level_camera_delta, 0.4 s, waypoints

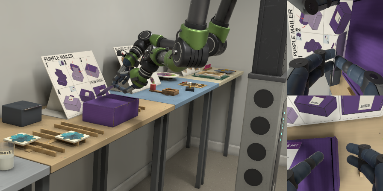R -93 338 1844, -40 91 10, 40 8 91, 38, tips 0 -28 145, 12 27 146, -12 27 147. L -101 330 1709, -83 38 40, 34 93 -17, 0, tips 0 6 144, 12 -6 146, -12 -7 146. Base. Camera 491, 1 21 98, 100 -6 0

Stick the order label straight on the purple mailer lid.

R475516437497489476501t500499500i500501500m500501500 L516540493493499485501t500491496i500509496m500509496 B500500500
